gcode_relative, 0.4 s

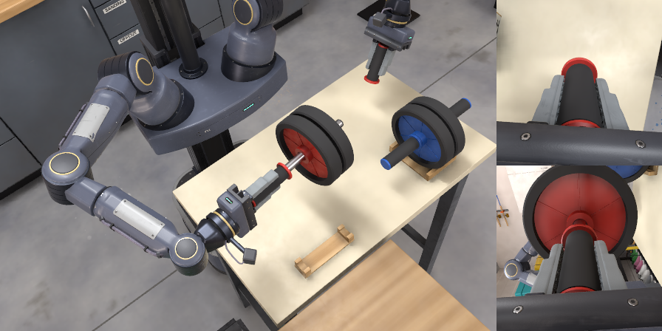R 550 -83 227, -18 98 -1, 0 -1 -100, 30. L 366 361 133, 7 -42 -90, -98 -17 0, 30. Camera 1050 -310 1037, -56 21 -80, 53 83 -15

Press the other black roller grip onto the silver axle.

T1 G91 G1 X0.0 Y0.0 Z0.0 A0.0 B0.0 C0.0 S0.2
T2 G91 G1 X56.3 Y-63.0 Z39.3 A-26.8 B-4.5 C0.9 S0.0
